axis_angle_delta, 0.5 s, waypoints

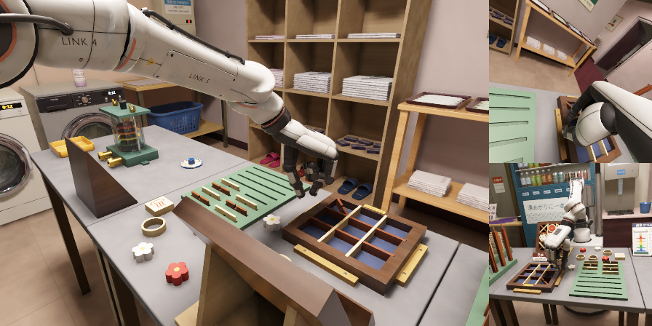R 774 6 73, 3 -3 -100, 82 -57 4, 1, tips 21 50 177, 23 83 178, 9 61 100, -14 59 88, -31 56 81. Base. Camera 237 -324 416, 64 65 -40, 71 -71 -2

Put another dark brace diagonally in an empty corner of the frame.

position: -8.0 9.1 0.0; rotation: 0.03 0.07 1.00 20.9; gripper: 0.1; thumb: 0.0 -0.1 0.0; index: 0.0 -0.1 0.0; middle: -0.1 0.0 0.5; ring: 0.0 -0.1 0.5; little: 0.1 -0.1 0.2
base: 0.0 0.0 0.0
